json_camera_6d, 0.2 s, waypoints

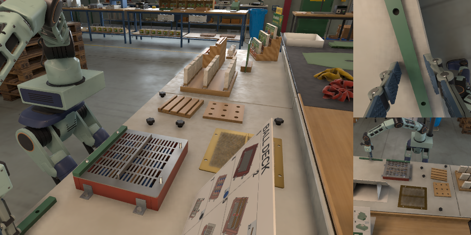R -372 253 525, 0 88 47, -95 -15 29, 43. Base. Camera 500, 0 -89 -46
{"arm": {"position": [-0.372, 0.253, 0.525], "rotation": [-0.324, 0.441, -0.837, -0.946, -0.151, 0.287], "gripper": 0.043}, "base": [0.000, 0.000, 0.000]}

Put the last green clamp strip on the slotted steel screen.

{"arm": {"position": [-0.372, 0.259, 0.529], "rotation": [-0.324, 0.437, -0.839, -0.946, -0.149, 0.288], "gripper": 0.043}, "base": [0.000, 0.000, 0.000]}
